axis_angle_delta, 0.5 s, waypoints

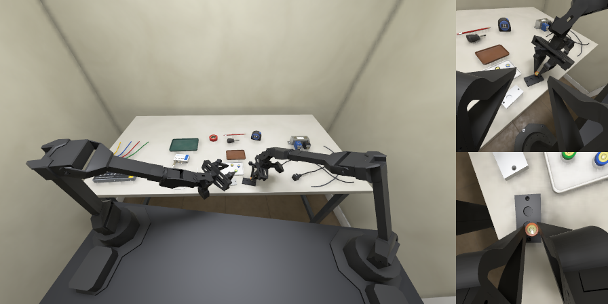R 391 -70 837, -5 32 -95, 99 10 -2, 17. L 309 47 984, 68 -57 -47, -66 -75 -5, 45. Camera -125 9 1511, 72 8 -69, 11 -99 0

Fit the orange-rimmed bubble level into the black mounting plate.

right position: -0.6 0.0 -0.7; rotation: -0.97 -0.25 0.00 4.2; gripper: 1.2
left position: 0.1 -0.1 -0.1; rotation: -0.33 0.94 -0.07 0.8
